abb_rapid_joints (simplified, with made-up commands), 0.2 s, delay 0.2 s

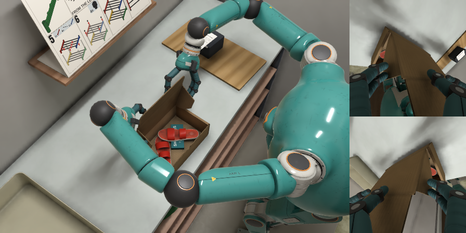R joints 109 56 -61 101 -74 70 24, 505 10 221, 7 54 -84, -67 -60 -44, 82, tips 0 -49 145, 12 49 147, -12 50 146. L joints 114 66 -76 67 -49 95 -48, 561 198 219, -23 -48 -85, 25 -87 42, 82, tips 0 50 146, 12 -48 147, -12 -50 147. Torso joints 408. Base. Camera 228 743 1195, 21 -53 -82, -93 -37 0
T_ROB_R: MoveAbsJ [109.3,56.3,-61.3,101.0,-74.3,69.8,23.6], v10, fine, tool0;
T_ROB_R: g_MoveTo 81.7;
T_ROB_R: Set_thumb [0.0,-49.5,145.3];
T_ROB_R: Set_index [11.5,48.7,146.9];
T_ROB_R: Set_middle [-11.5,49.8,146.4];
T_ROB_L: MoveAbsJ [113.5,65.7,-75.9,66.6,-48.9,95.2,-48.1], v10, fine, tool0;
T_ROB_L: g_MoveTo 81.7;
T_ROB_L: Set_thumb [0.0,49.7,145.5];
T_ROB_L: Set_index [11.5,-48.4,146.9];
T_ROB_L: Set_middle [-11.5,-49.8,146.6];
Set_torso [407.8];
Set_base [0.0,0.0,0.0];

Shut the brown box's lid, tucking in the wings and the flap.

T_ROB_R: MoveAbsJ [111.1,56.6,-66.1,112.6,-85.9,65.5,32.0], v300, fine, tool0;
T_ROB_R: g_MoveTo 81.6;
T_ROB_R: Set_thumb [0.0,-49.8,145.3];
T_ROB_R: Set_index [11.5,49.1,146.8];
T_ROB_R: Set_middle [-11.5,48.1,146.5];
T_ROB_L: MoveAbsJ [108.5,76.3,-73.7,86.7,-52.0,82.0,-48.7], v500, fine, tool0;
T_ROB_L: g_MoveTo 81.3;
T_ROB_L: Set_thumb [0.0,50.0,145.5];
T_ROB_L: Set_index [11.5,-48.7,146.9];
T_ROB_L: Set_middle [-11.5,-47.8,146.6];
